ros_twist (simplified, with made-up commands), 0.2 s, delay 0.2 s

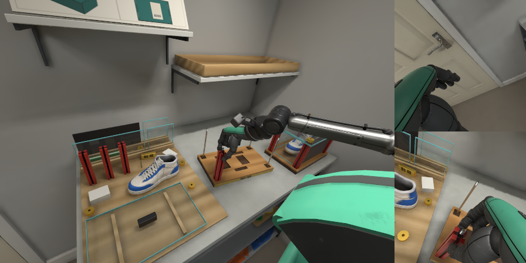R 379 -440 141, 10 22 -97, 94 -35 2, 12, tips 16 28 125, 15 63 126, 7 46 62, -10 43 55, -22 42 50. L 445 286 371, 0 1 -100, -100 0 0, 96, tips 15 12 123, 21 -106 124, 4 -106 125, -13 -107 122, -28 -104 102. Base. Head -42 26. Camera 128 -61 493, 61 -60 -52, -66 -75 9

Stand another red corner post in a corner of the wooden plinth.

right_twist: {linear: {x: 0.000, y: 0.000, z: 0.000}, angular: {x: 0.00, y: 0.00, z: 0.00}}
right_gripper: {position: 0.022}
right_thumb: {thumb_x: 0.000, thumb_y: 0.000, thumb_z: 0.000}
right_index: {index_x: 0.000, index_y: 0.000, index_z: 0.000}
right_middle: {middle_x: -0.005, middle_y: -0.010, middle_z: 0.036}
right_ring: {ring_x: 0.000, ring_y: -0.002, ring_z: 0.018}
right_little: {little_x: 0.005, little_y: -0.006, little_z: 0.017}
left_twist: {linear: {x: 0.000, y: 0.000, z: 0.000}, angular: {x: 0.00, y: 0.00, z: 0.00}}
left_gripper: {position: 0.096}
left_thumb: {thumb_x: 0.000, thumb_y: 0.000, thumb_z: 0.000}
left_index: {index_x: 0.000, index_y: 0.000, index_z: 0.000}
left_middle: {middle_x: 0.000, middle_y: 0.000, middle_z: 0.000}
left_ring: {ring_x: 0.000, ring_y: 0.000, ring_z: 0.000}
left_little: {little_x: 0.000, little_y: 0.000, little_z: 0.000}
cmd_vel: {linear: {x: 0.000, y: 0.000}, angular: {z: 0.00}}
head: {pan: 0.00, tilt: 0.00}
